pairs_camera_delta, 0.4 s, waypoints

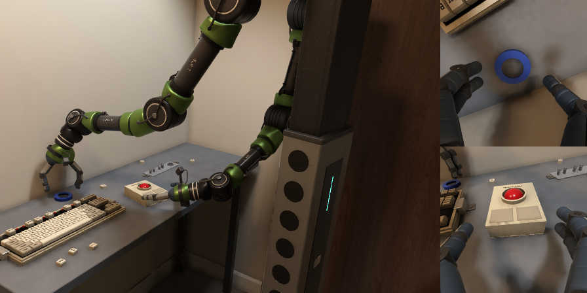R -208 161 1312, -73 8 68, 66 -17 73, 111, tips 0 -65 145, 12 64 147, -12 64 147. L -551 136 1307, -7 95 30, -87 9 -48, 81, tips 0 49 145, 12 -49 147, -12 -49 147. Base. Camera 1417, 8 -95 -30

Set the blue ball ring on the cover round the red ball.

R: position x=-22 y=+20 z=+25 rotation rx=-0.1 ry=-0.1 rz=-0.1 grip=+1 thumb thumb_x=+0 thumb_y=+0 thumb_z=+0 index index_x=+0 index_y=+0 index_z=+0 middle middle_x=+0 middle_y=+0 middle_z=+0 | L: position x=-3 y=+31 z=+11 rotation rx=+0.1 ry=+0.0 rz=+0.1 grip=-22 thumb thumb_x=+0 thumb_y=-9 thumb_z=+0 index index_x=+0 index_y=+8 index_z=+0 middle middle_x=+0 middle_y=+8 middle_z=+0 | base forward=+0 left=+0 turn_left=+0.0
